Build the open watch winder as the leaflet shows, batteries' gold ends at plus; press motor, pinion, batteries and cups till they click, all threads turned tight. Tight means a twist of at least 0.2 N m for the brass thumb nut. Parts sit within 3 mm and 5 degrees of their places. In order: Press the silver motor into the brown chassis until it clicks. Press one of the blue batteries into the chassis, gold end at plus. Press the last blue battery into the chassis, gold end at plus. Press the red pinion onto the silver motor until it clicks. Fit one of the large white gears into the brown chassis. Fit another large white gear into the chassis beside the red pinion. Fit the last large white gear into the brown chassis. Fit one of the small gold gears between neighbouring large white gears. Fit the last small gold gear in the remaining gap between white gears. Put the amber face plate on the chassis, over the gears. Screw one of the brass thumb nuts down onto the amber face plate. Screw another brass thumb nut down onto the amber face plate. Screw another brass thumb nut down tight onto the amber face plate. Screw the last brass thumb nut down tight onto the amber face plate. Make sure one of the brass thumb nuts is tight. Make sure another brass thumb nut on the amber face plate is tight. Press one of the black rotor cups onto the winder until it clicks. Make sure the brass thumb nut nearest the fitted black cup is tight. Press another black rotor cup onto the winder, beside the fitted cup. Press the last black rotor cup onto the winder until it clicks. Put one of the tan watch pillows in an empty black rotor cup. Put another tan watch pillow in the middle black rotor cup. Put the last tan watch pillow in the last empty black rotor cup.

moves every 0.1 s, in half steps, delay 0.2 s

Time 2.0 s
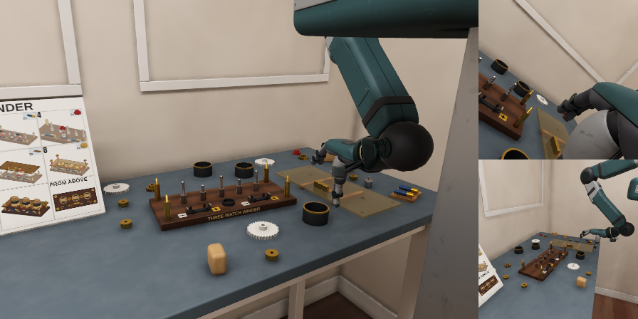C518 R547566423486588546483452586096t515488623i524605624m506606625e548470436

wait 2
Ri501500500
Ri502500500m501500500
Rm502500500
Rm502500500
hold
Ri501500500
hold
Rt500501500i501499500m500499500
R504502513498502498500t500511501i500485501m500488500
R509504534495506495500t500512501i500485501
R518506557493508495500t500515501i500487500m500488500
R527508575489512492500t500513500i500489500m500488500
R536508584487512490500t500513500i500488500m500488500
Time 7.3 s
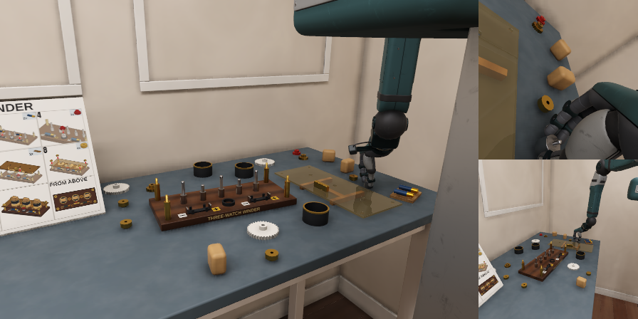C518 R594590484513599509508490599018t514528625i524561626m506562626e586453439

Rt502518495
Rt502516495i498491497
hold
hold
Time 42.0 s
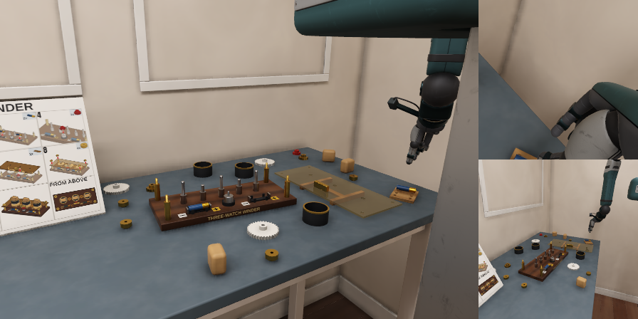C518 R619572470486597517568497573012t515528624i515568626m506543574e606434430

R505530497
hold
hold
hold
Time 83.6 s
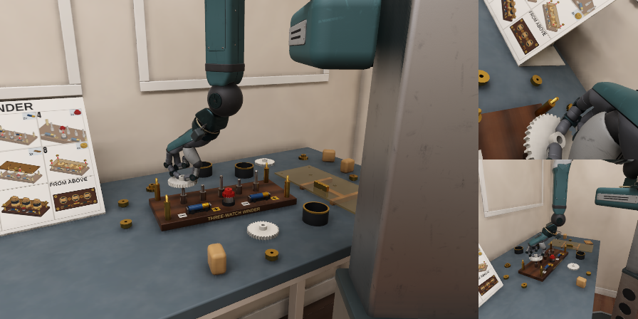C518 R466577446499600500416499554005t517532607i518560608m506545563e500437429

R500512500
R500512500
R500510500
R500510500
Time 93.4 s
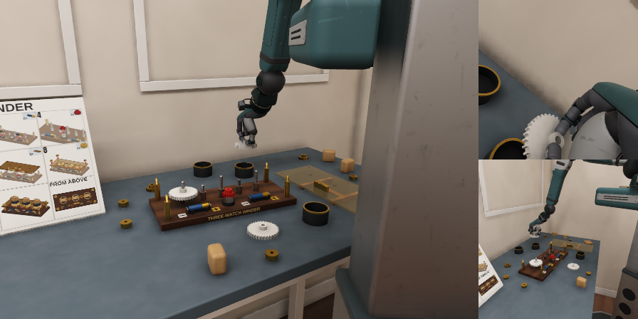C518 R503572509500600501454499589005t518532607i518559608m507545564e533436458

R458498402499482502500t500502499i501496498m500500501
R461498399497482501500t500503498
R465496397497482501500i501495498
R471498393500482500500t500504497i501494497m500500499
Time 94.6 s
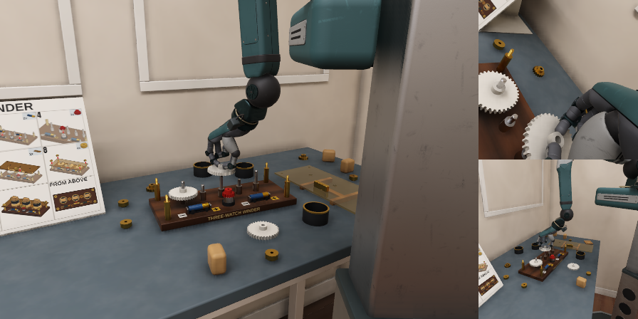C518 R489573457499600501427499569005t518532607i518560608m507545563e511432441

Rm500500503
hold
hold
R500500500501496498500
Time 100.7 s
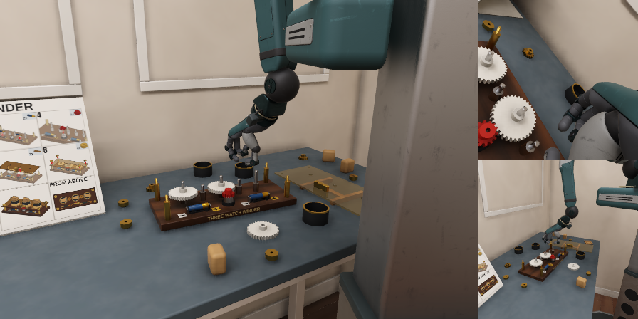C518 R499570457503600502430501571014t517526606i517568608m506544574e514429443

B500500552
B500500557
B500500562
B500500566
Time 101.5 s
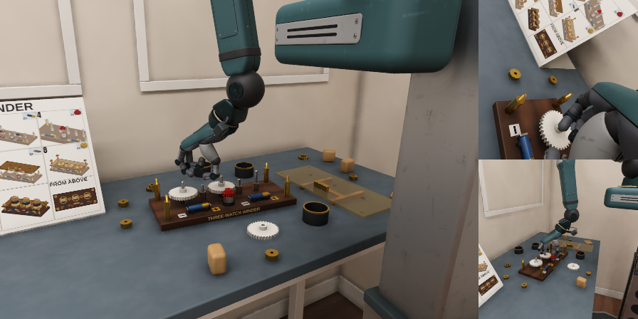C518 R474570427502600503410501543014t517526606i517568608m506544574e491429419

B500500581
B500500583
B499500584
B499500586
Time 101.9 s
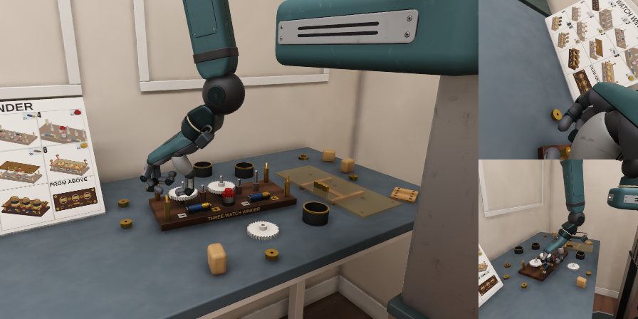C518 R463570403502600503402501520014t517526606i517568608m506544574e482429398

B500500587
B500500587
B500500586
B500500586
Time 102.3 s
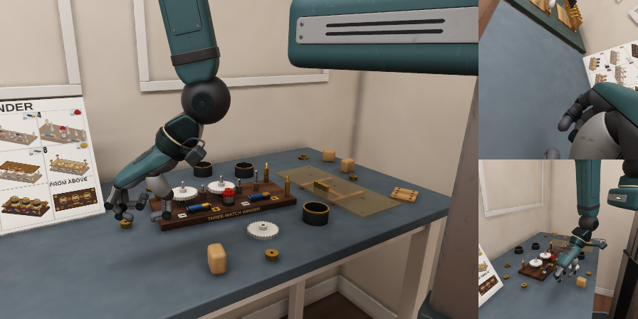C518 R458570374501600504400501494014t517526606i517568608m506544574e477429375

B500500585
B500500584
B500500581
B500500580
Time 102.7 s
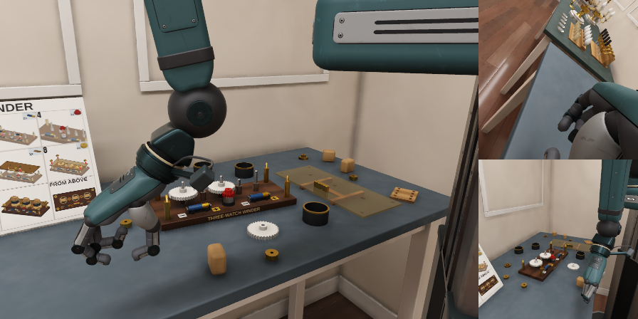C518 R460570346500600504405501469014t517526606i517568608m506544574e479429351

B500500577
B500500574
B500500571
B500500567
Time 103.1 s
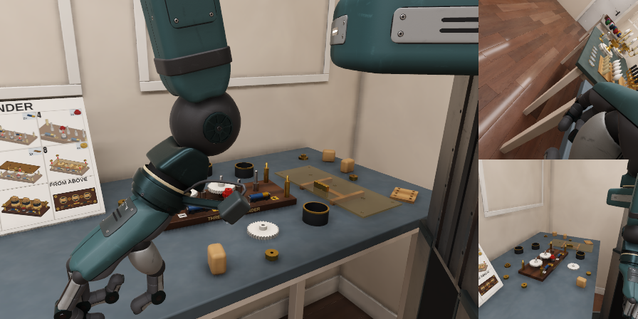C518 R469570321499600503415501448014t517526606i517568608m506544574e486429331

B500500563
B500500559
B500500555
R499500502 B500500549
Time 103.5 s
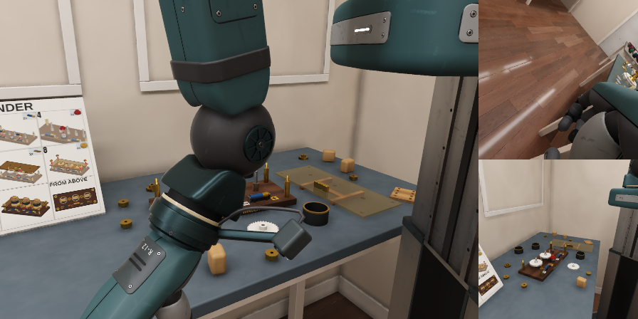C518 R481570302498600503427501432014t517526606i517568608m506544574e495429315

B500500544
B500500539
B500500533
B500500528
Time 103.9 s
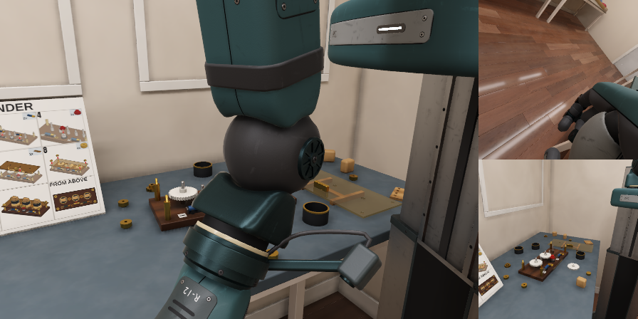C518 R491570290498600503437501422014t517526606i517568608m506544574e502429306

B500500522
B500500516
R499500501 B500500510
B499500505
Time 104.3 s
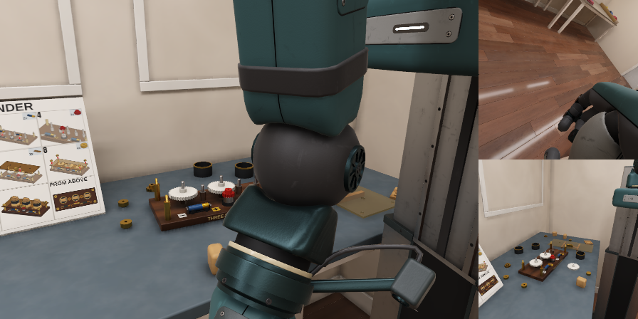C518 R498570284497600503444501417014t517526606i517568608m506544574e507429301

B492500501
R500498500 B482500499
B475500500
B479500500
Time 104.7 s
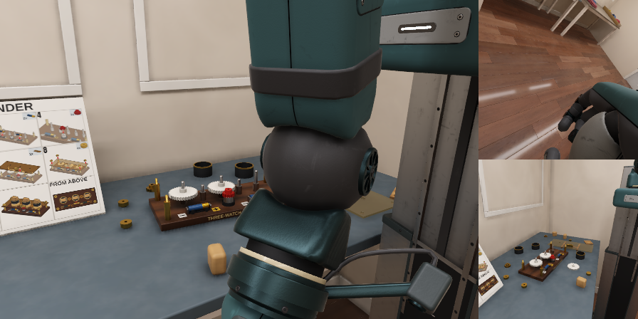C518 R500571284498600503445501417014t517526606i517568608m506544574e511429302

B491500499
B499500494
B501500486
B501500477
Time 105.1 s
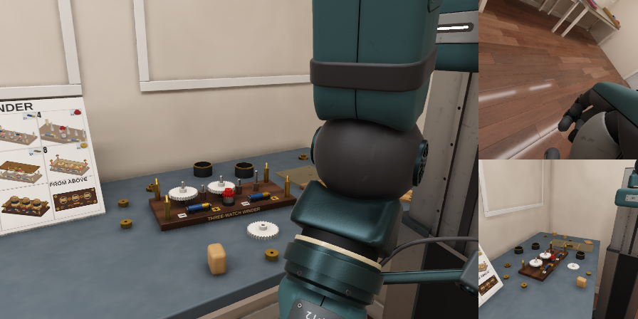C518 R508570286497600503445501417014t517526606i517568608m506544574e516429304

B500500470
B500500462
R497502500 B500500455
B500500448
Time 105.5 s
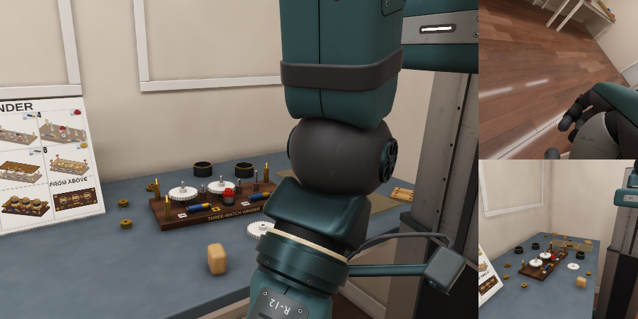C518 R501570291497600503439501421014t517526606i517568608m506544574e510429309

R499500502 B500500442
B500500437
R499500502 B500500432
B500500427
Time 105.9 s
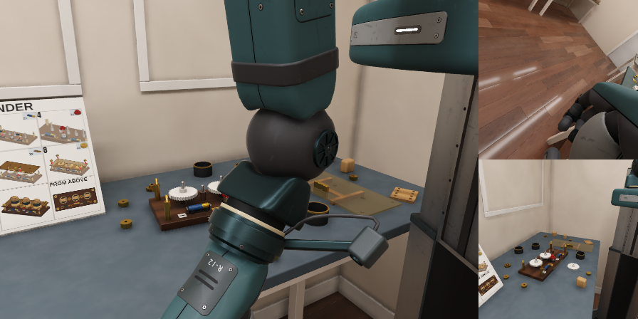C518 R489570305498600503427501432014t517526606i517568608m506544574e500429322

R501498503500502500500 B500500423
B500500420
R500500500500500500500 B500500418
B500500417
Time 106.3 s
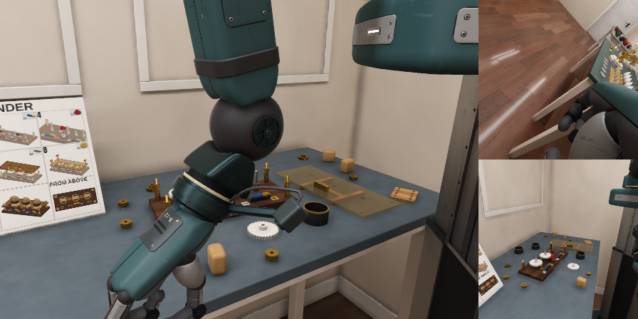C518 R476570326499600504413501450014t517526606i517568608m506544574e491429341

B500500416
B500500416
B500500418
B500500420
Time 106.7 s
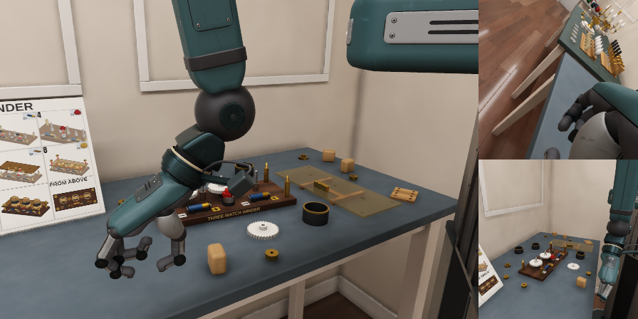C518 R468570353500600504404501473014t517526606i517568608m506544574e486429364

B500500421
B500500425
B500500429
B500500434
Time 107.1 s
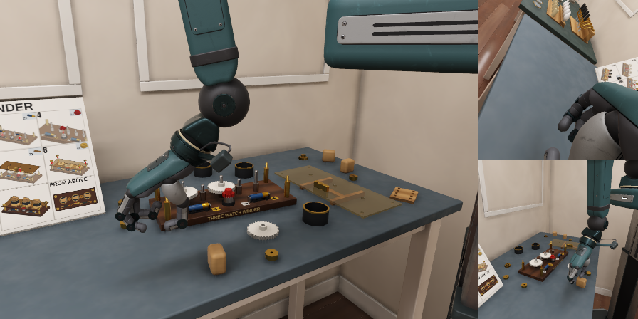C518 R466570380501600504400501497014t517526606i517568608m506544574e486429385

B500500439
B500500445
B500500452
B500500459
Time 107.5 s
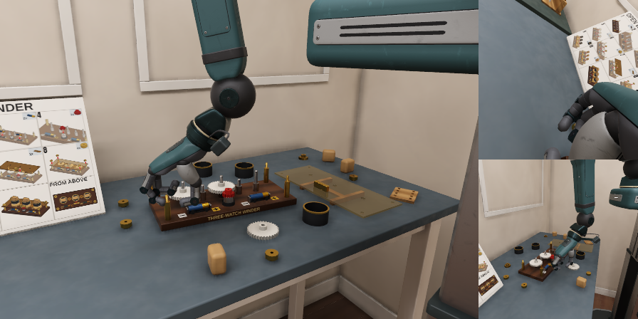C518 R470570401502600503401501517014t517526606i517568608m506544574e491429402

B500500466
B500500474
R499500498 B500500482
B500500490
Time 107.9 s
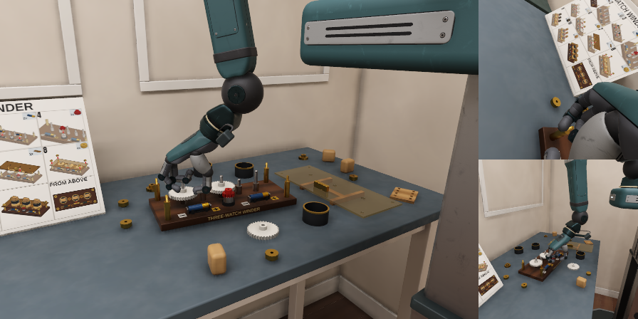C518 R474570414502600503404501528014t517526606i517568608m506544574e494429411

hold
hold
hold
B500500500 E493500
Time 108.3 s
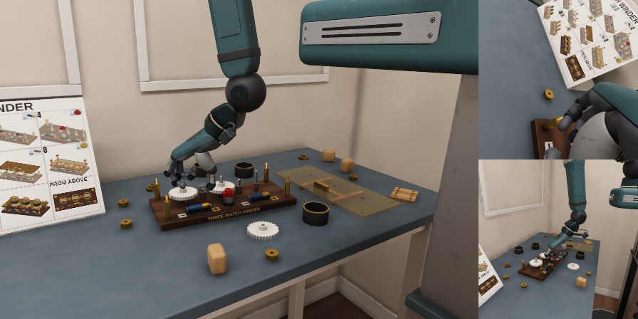C518 R475570416502600503405501530014t517526606i517568608m506544574e495429413

E471500
E439500
E408500
E389500
E387500
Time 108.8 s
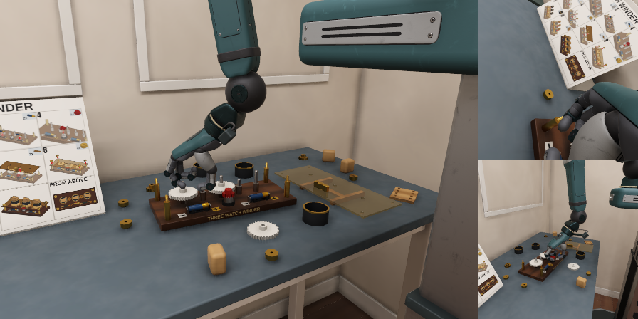C518 R475570416502600503405501530014t517526606i517568608m506544574e495429413

E405500
E439500
hold
hold
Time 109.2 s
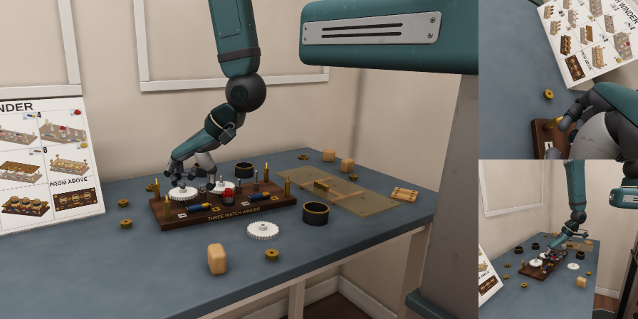C518 R475570416502600503405501530014t517526606i517568608m506544574e495429413

hold
hold
hold
hold
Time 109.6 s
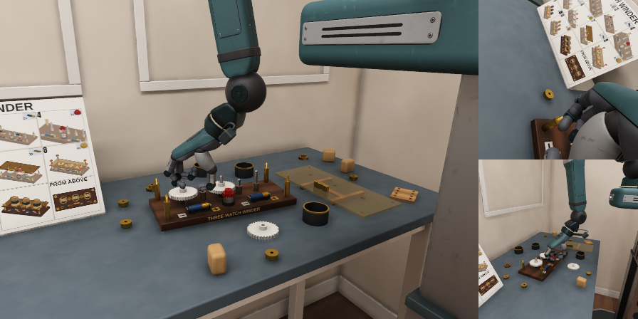C518 R475570416502600503405501530014t517526606i517568608m506544574e495429413

R523506508500506500500
R547512517499512502500
R572518521499516502500
R588522524497520501500
R598524521497524501500
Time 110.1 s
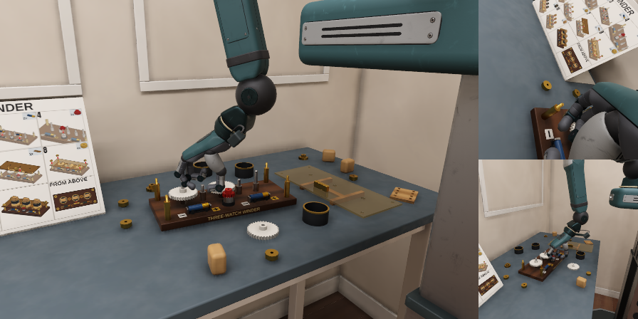C518 R484572419501600502407500537014t517526606i517568608m506544574e496433418

R602526517497526501500
R600526511499524502500
R591526507499522502500
R566528503500518500500
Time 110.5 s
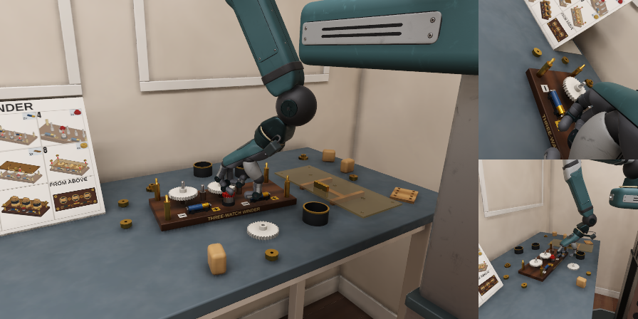C518 R505578422500600500416500554014t517526606i517568608m506544574e499445430

R539530500500510500500
R517520501500504500500
hold
hold
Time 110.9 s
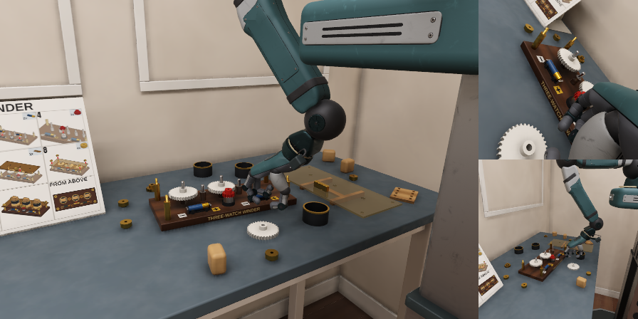C518 R515583422500600500421500561014t517526606i517568608m506544574e502456436

hold
hold
R495514491500496500500
R489530484500492500500
R490540487500492500500
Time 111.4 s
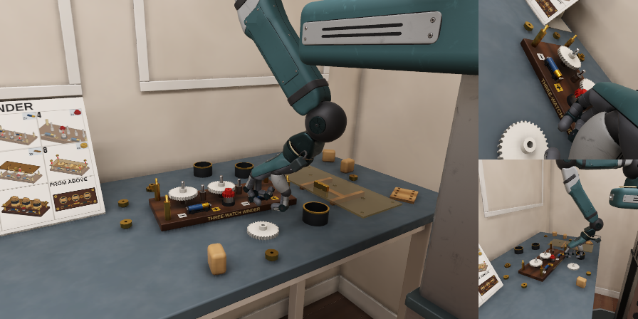C518 R515585422500600500420500560014t517526606i517568608m506544574e502457436

R494542493
R497536497
R499526497
R500514500
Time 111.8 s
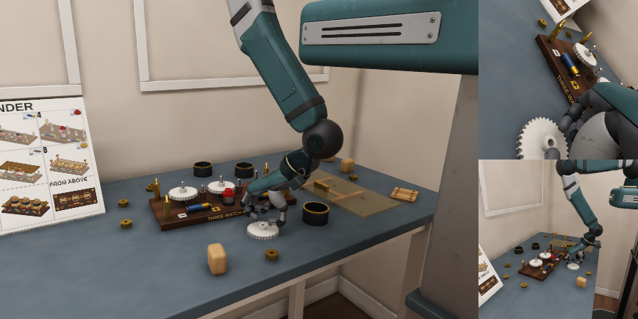C518 R513593420500600500418500557014t517526606i517568608m506544574e500465433

R500504500
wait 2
Rt500504500i500495500
hold
Ri501495500
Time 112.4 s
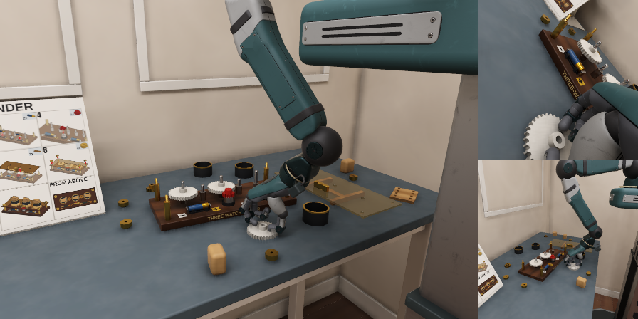C518 R513595420500600500418500557014t517526606i517568608m506544574e500467433

Rt501503500i501495500
Ri501495500
Rt500498500i500495500
Rt500499499i500499499
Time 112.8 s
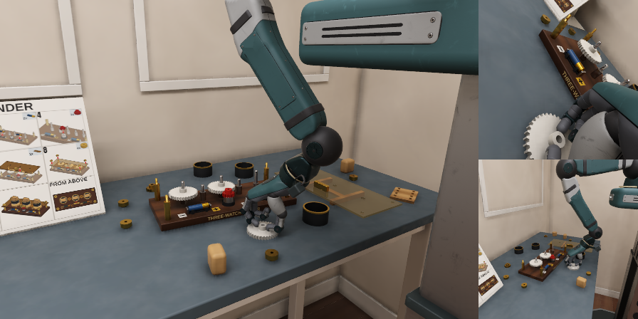C518 R513595420500600500418500557007t518531606i518562608m506544574e500467433

Rt500502498i500498498m501500498
Rt500506498i500497497m501500497
Ri501496498
Rt500505499i501495498m500500497
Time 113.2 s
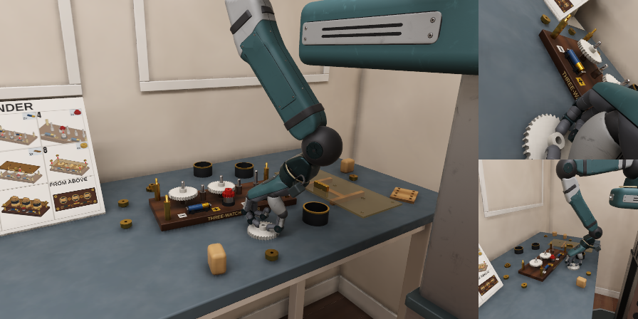C518 R513595420500600500418500557006t518530606i518560607m506544574e500467433

Ri501494498m500500497
Rm500500497
Rt500503499i501495499m500500497
Rt500501499i500497499m500500497
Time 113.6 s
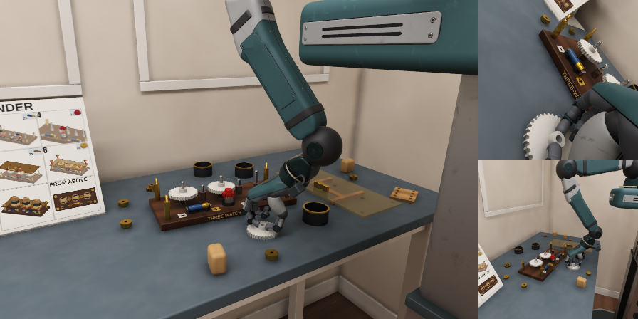C518 R513595420500600500418500557005t518532606i518560608m507544570e500467433

R500496500m500500497
R500476500
R500450500
R498424504
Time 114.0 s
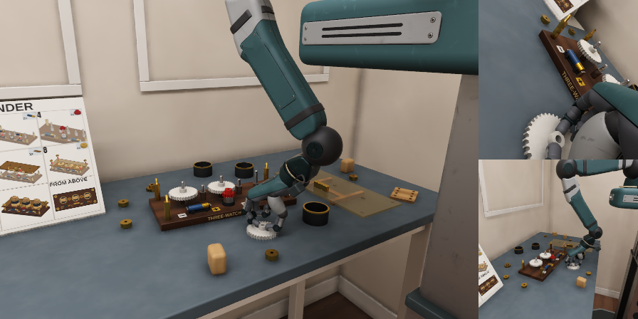C518 R513594420500600500418500557005t518532606i518560608m507544566e500465433

R497412512500502500500
R489422539500510500500t500502499i501496498m500500501
R483444569500518500500i501495498m500501500
R483468593500524500500t500503498i501495497m500501499
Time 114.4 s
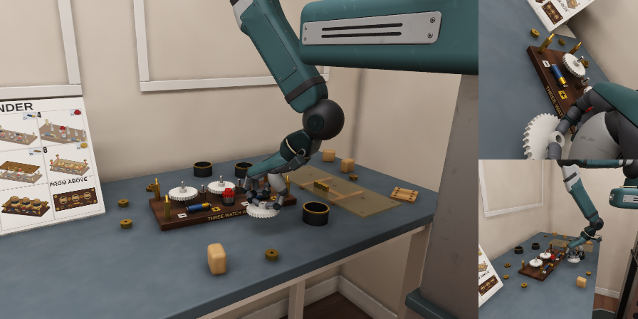C518 R512578422500600500419500558005t518532606i518560608m507544566e502446435

R486484605500526500500i501494497m500501498
R495492609500524500500i501495497m500500498
R503494608500524500500i501494497m500500498
R511494603500522500500t499504499
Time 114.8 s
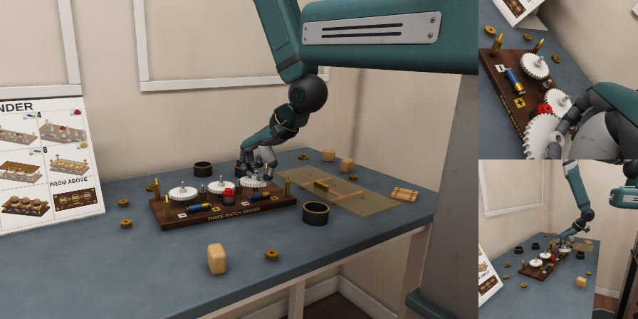C518 R509571442500600500430500572005t518532606i518560608m507545565e514434444

R515496594500520500500t499504498
R515508570500514500500
R511516544502510501500i501493497
R506514520t499503498i501494497
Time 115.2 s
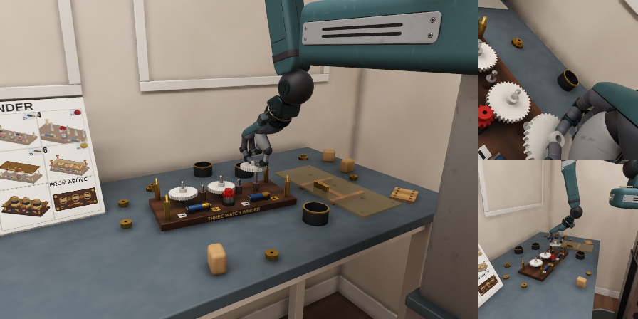C518 R510571462500600499443500582005t518533606i518560608m507545563e524431451

Rt499501499i501496498
Rt499500500m500500502
hold
Rm500499503
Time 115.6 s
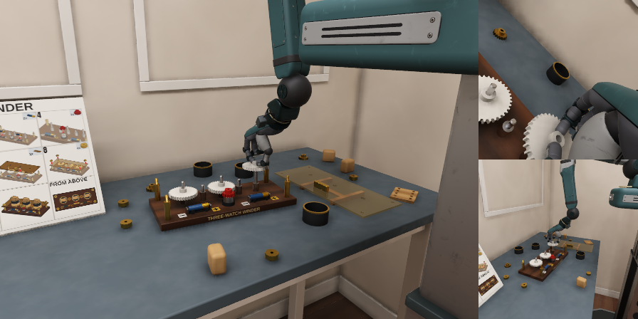C518 R511573466500600500445500584005t518532606i518560608m507545563e525433453

R503502499506496501500t500501499
R503506499511492500500
R501508498509494500500
R501510498504496500500
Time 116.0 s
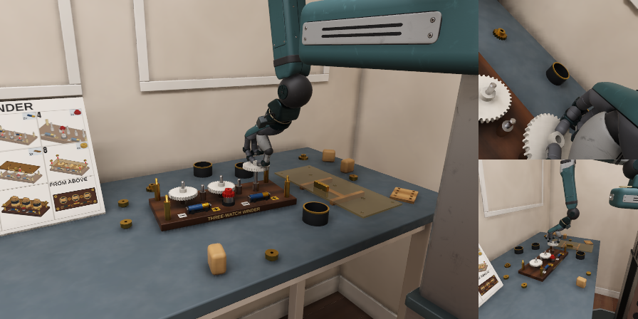C518 R512573466499600503443497582005t518532607i518560608m507544566e525435453

R500510500
R500510500
R500510500
R500512500
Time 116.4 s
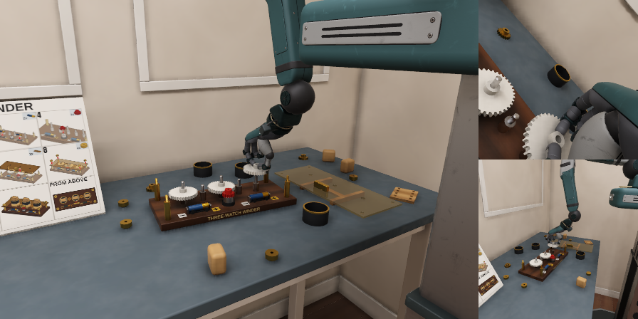C518 R512576466499600506441495581005t518532607i518560608m507544566e524438454

R500512500
R500510500
R500510500
R500510500
